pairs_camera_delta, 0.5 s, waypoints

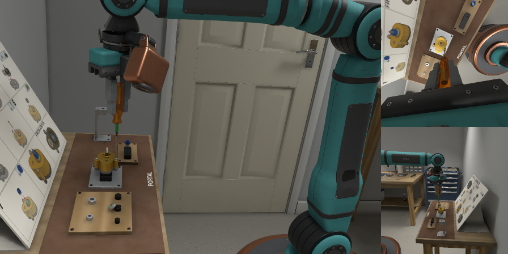R -151 -42 771, -11 92 37, 70 -20 69, 19. Camera 433, 11 -92 -36

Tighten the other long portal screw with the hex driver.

position x=+1 y=+1 z=+1 rotation rx=-7.8 ry=+67.0 rz=+26.4 grip=-19
